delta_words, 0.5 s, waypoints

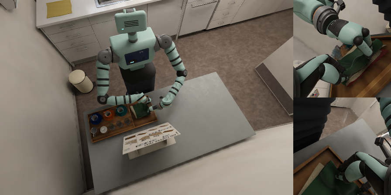R -21 1179 450, -24 97 -8, 92 25 31, 0, tips 13 30 105, 18 41 105, 5 42 106. L 6 1175 367, -32 94 -11, 89 33 30, 0, tips 12 -32 104, 18 -44 106, 3 -43 104. Base. Camera 2066, -2 92 40, 100 2 0

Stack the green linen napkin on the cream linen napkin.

R right 0t503526488i498485492m499491494 L right 0t503476489i498516493m500504498 B500499500
